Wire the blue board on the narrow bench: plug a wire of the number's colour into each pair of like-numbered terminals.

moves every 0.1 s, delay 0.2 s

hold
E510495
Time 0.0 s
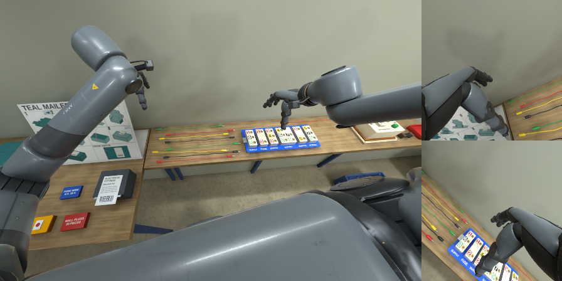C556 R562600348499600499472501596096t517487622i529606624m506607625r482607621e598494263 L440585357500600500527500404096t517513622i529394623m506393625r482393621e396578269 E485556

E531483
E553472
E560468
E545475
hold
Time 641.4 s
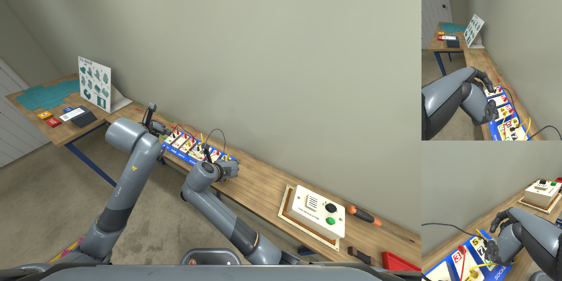C548 R518633338492576565600509502007t517530608i525564609m506544575r487540566e554626247 L457598353553569549578484439006t517470608i525437609m506456575r487460567e423620251 E500548

R500481497487483484500e508496518 L500498496500497500500
R501481497487483485500e499498510 L501497495500497500500
R500482497487483485500e491499503 L501496494500496500500
R500481498487483485500e488499502 L500496493500496500500
R500480500487482484500e487498504 L500496494500496500500
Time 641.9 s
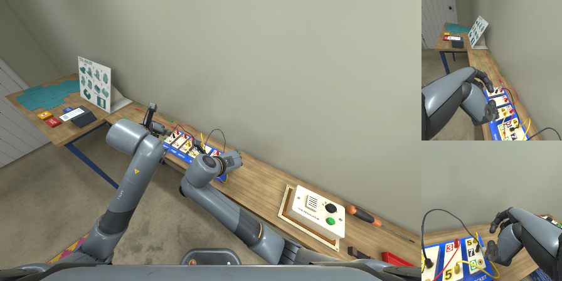C548 R518623335498590544593485534007t517530608i525563609m506544575r487540566e557624254 L457597351550569552581484443006t517470608i525437609m506456575r487460567e424621251 E500548

R501480504486482484500e487497509 L500496494500495500500
R501479509487483485500e487495514 L501496494500495500500
R502477513487483485500e488493519 L502496494499496500500
R502476516487482485500e489491522 L501496494499496500500
R502476517487482485500e489490524 L500497495500496500500
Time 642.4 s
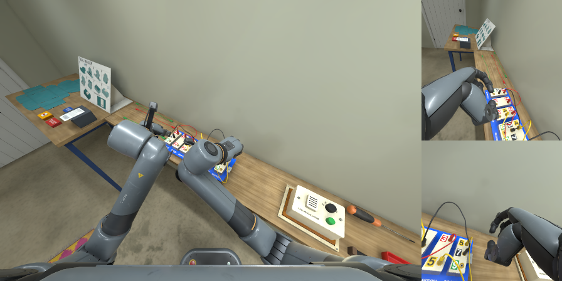C548 R519612336515596523570473566007t517530608i525563609m506544575r487540566e550623258 L457595348546569556585484450006t517470608i525437609m506456575r487460567e425621252 E500548

R503476517487483484500e490489524 L501498495500497500500
R503475517487483484500e490488524 L501497496500498500500
R502476517487483485500e491486523 L500497496500498500500
R502478516488483486500e493487521 L500498497500498500500
R502480514489485487500e494488519 L500499497500498500500
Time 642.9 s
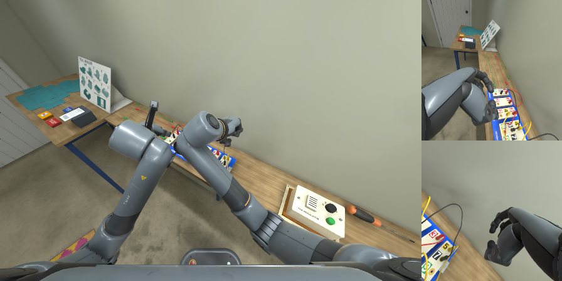C548 R521599345537592509537477590007t517530608i525563609m506544575r487540566e544617271 L457593345542569558588484455006t517470608i525437609m506456575r487460567e427621253 E500548

R502485510491488490500e496490515 L501499498500498500500
R501489507494492493500e497493510 L501499498
R501494504
hold
hold
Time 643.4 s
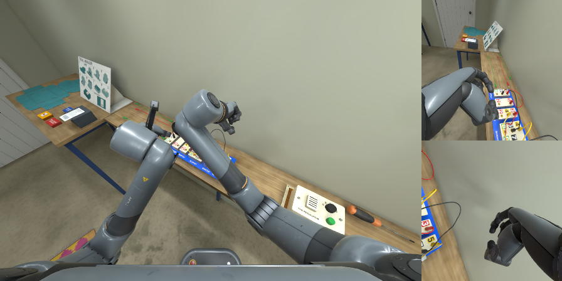C548 R522590351553585504513487598007t517530608i525563609m506544575r487540566e541611280 L457592344541569560589484458006t517470608i525437609m506456575r487460567e427621253 E500548

L500499500
hold
R500500504500503500500
R500500509500507500500e490494504
R500500515500511500500e484490506
R499500515500512500500e484489507
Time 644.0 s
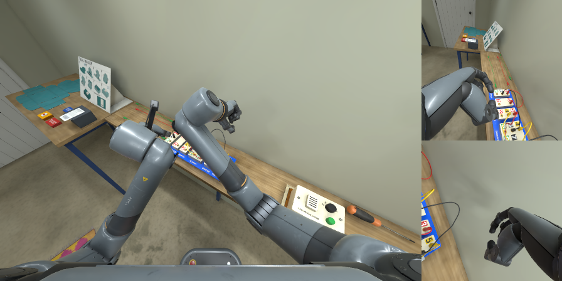C548 R522590352553585503516487598007t517530608i525563609m506544575r487540566e540611281 L457592344541569560589484458006t517470608i525437609m506456575r487460567e427621254 E500548

R499500509
R500500503500502500500
hold
hold
hold
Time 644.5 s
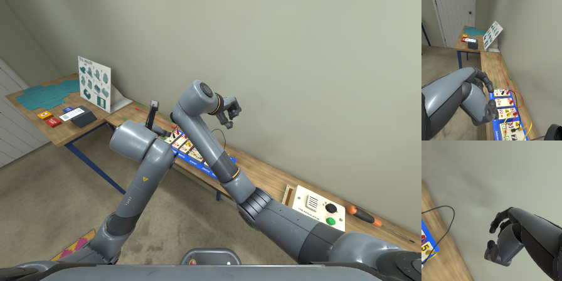C548 R522590357553585495528488595007t517530608i525563609m506544575r487540566e535607283 L457592344541569560589484458006t517470608i525437609m506456575r487460567e427621253 E500548

hold
hold
hold
hold
hold
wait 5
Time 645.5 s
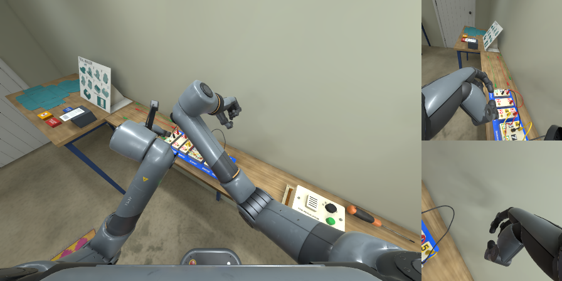C548 R522590357553585496528487595007t517530608i525563609m506544575r487540566e535607283 L457592344541569560589484458006t517470608i525437609m506456575r487460567e427621253 E500548

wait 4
R506500496500497500500e509505498
R513500491500492500500e520510496
R521500486500486500500e533516492
R527500482500482500500e539519486
R531501480500480500500
R530500480499481500500
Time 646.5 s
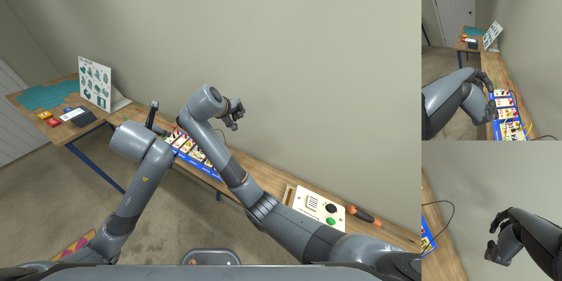C548 R527590354553585502517487598007t517530608i525563609m506544575r487540566e543611282 L457592344541569560589483458006t517470608i525437609m506456575r487460567e428621253 E500548

R523499484499485500500
R515499489500490500500
R508500495500495500500
hold
R500500500
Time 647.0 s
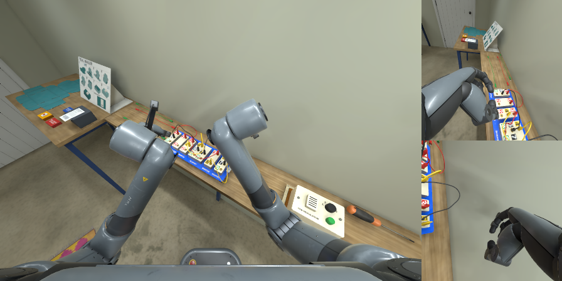C548 R540590346550585518487487598007t517530608i525563609m506544575r487540566e557619272 L457592344541569560589484458006t517470608i525437609m506456575r487460567e427621254 E500548

hold
hold
hold
B500500502
B500500508
B500500518
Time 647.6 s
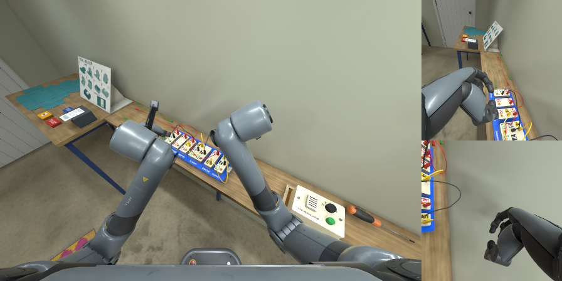C548 R541590345550585518486487598007t517530608i525563609m506544575r487540566e557619271 L457592344541569560589484458006t517470608i525437609m506456575r487460567e427621253 E500548

B500500528
R498500500 L498500499 B500500537
B500500545
B500500552
R500499500500499500500 L499500500500499500500 B500500559
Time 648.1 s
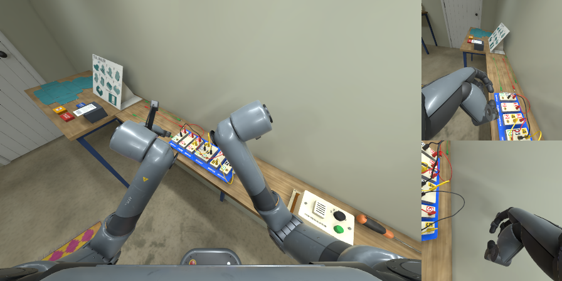C548 R541590345550585518486487598007t517530608i525563609m506544575r487540566e557619271 L457592344541569560589484458006t517470608i525437609m506456575r487460567e427621253 E500548

B500500565
R499500500 B500500571
B500500575
B500500580
B500500582
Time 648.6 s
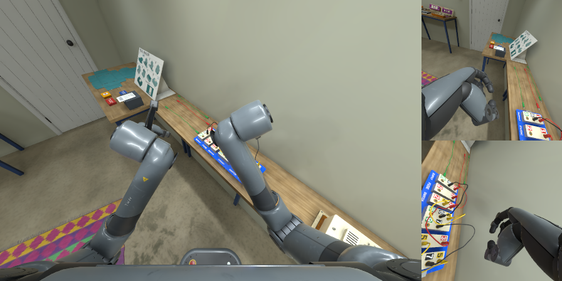C548 R541590346549585519485487598007t517530608i525563609m506544575r487540566e557619271 L457592344540569560590484459006t517470608i525437609m506456575r487460567e427621253 E500548

B500500584
B500500584
L500500499 B500500584
B500500582
B500500579
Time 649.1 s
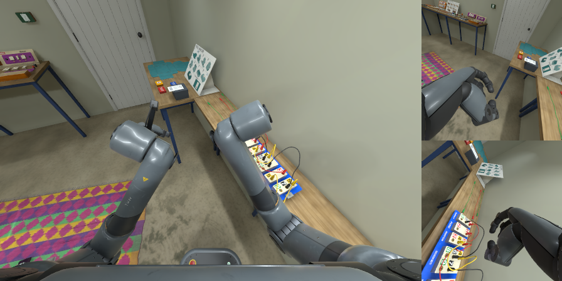C548 R540590346550585519485487598007t517530608i525563609m506544575r487540566e557619271 L457592344540569560590484459006t517470608i525437609m506456575r487460567e427621253 E500548

B500500575
B500500571
B500500564
B500500558
B500500551
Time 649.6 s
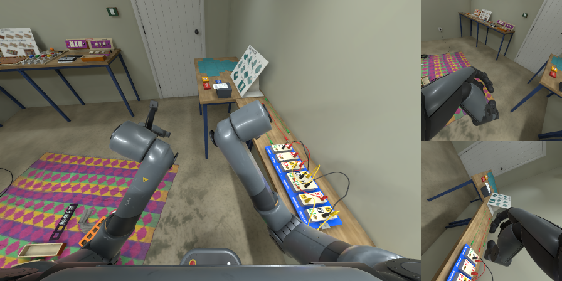C548 R540590346550585519485487598007t517530608i525563609m506544575r487540566e557619271 L457592344540569560590484459006t517470608i525437609m506456575r487460567e427621253 E500548

B500500544
R501500500 L501499500 B500500535
B500500525
R502500499 L502500501 B500500516
B500500507
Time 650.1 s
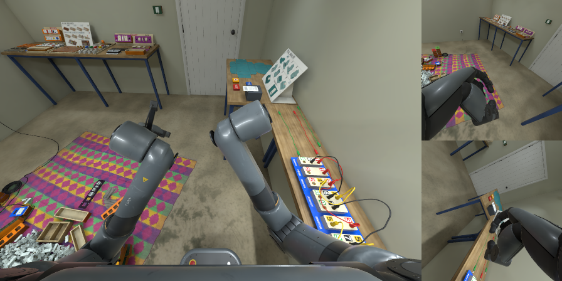C548 R541590346550585519485487598007t517530608i525563609m506544575r487540566e557619271 L457592344540569560590484459006t517470608i525437609m506456575r487460567e427621253 E500548

B503500502
R501500500 B508500500
B515500500
B522500499
B530500500
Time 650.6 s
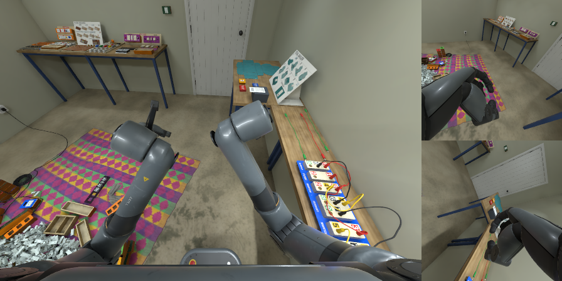C548 R541590346550585519485487598007t517530608i525563609m506544575r487540566e557619271 L457592344540569560590484459006t517470608i525437609m506456575r487460567e427622254 E500548

B536500500
B542500500
B547500500
B553500501
B557500501
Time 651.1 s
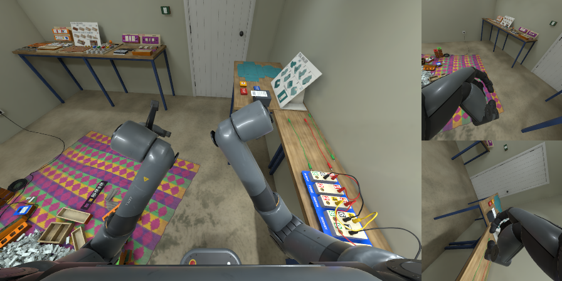C548 R541590345550585519485487598007t517530608i525563609m506544575r487540566e558619271 L457592344540569560590484459006t517470608i525437609m506456575r487460567e427621254 E500548

B562500501
B565500501
B568500501
L500500500500501500500 B571500500
B573500500
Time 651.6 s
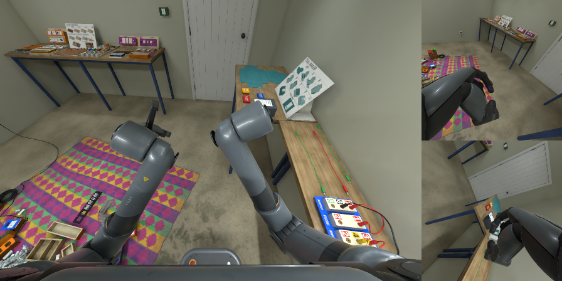C548 R541590345550585519485487598007t517530608i525563609m506544575r487540566e558619271 L457592344540569560590484459006t517470608i525437609m506456575r487460567e427621254 E500548

B574500501
B574500501
B573500501
B572500501
B570500501
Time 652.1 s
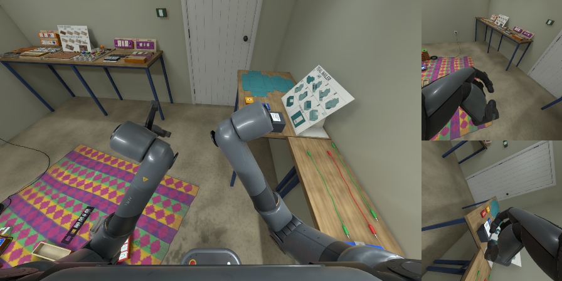C548 R541590345550585519485487598007t517530608i525563609m506544575r487540566e558619270 L457592344541569560589484458006t517470608i525437609m506456575r487460567e427621253 E500548

B568500500
B565500500
B562500500
B558500501
B553500501
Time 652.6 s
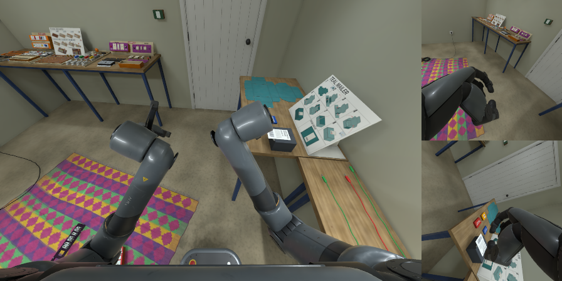C548 R541590345550585519485487598007t517530608i525563609m506544575r487540566e558619270 L457592344541569560589484458006t517470608i525437609m506456575r487460567e427621253 E500548

B547500501
B542500500
B536500500
B529500500
B522500500
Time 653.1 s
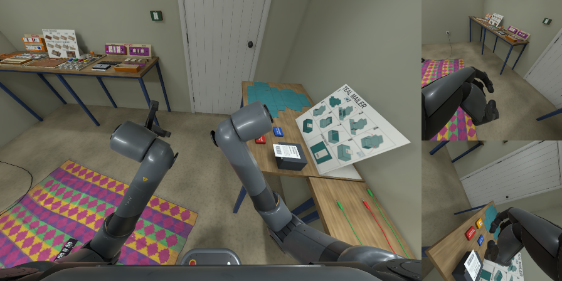C548 R541590345550585519485487598007t517530608i525563609m506544575r487540566e558619270 L457592344541569559589484458006t517470608i525437609m506456575r487460567e427621253 E500548

B515500500
B509500500
B503500499
B500500495
B499500488
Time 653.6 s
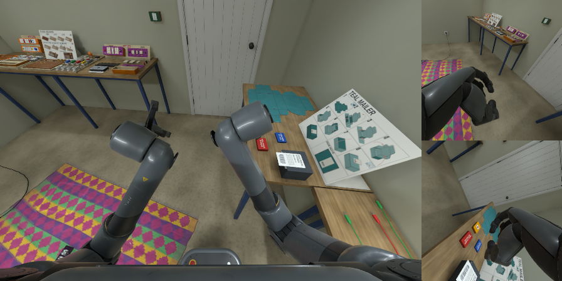C548 R541590345550585519485487598007t517530608i525563609m506544575r487540566e558619270 L457592344541569559589484458006t517470608i525437609m506456575r487460567e427621253 E500548

B500500479
R501500501500501500500 L502500501 B500500472
B500500466
R501500500 B500500460
B500500454
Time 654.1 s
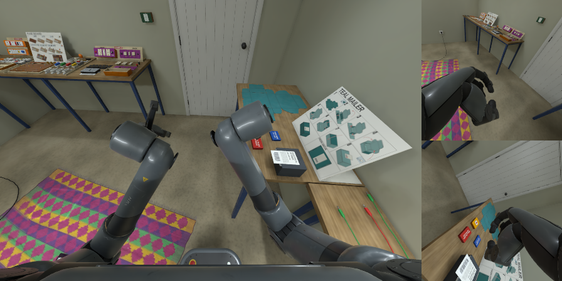C548 R541590345550585519485487598007t517530608i525563609m506544575r487540566e558619271 L457592344541569560589484458006t517470608i525437609m506456575r487460567e428621253 E500548

R501500499 B500500449
B500500443
R501500500 B500500438
L501500500 B500500433
B500500430
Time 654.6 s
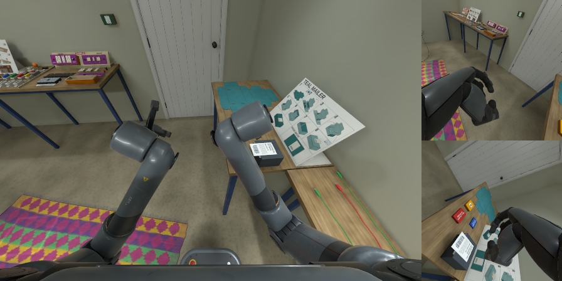C548 R541590345550585518486487598007t517530608i525563609m506544575r487540566e558619271 L457592344541569560589484458006t517470608i525437609m506456575r487460567e428621254 E500548

B500500425
B500500422
R501500499 L501500500 B500500418
B500500416
B500500414
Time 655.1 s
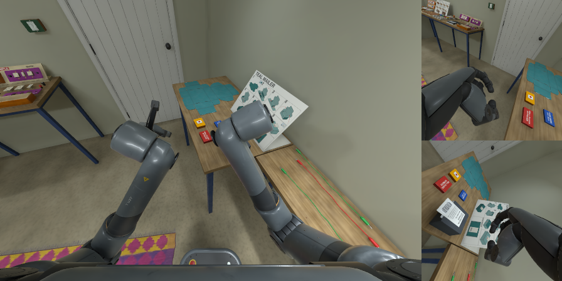C548 R541590345550585518486487598007t517530608i525563609m506544575r487540566e558619271 L457592344541569560589484458006t517470608i525437609m506456575r487460567e428621254 E500548

B500500414
B500500413
B500500412
B500500413
B500500415
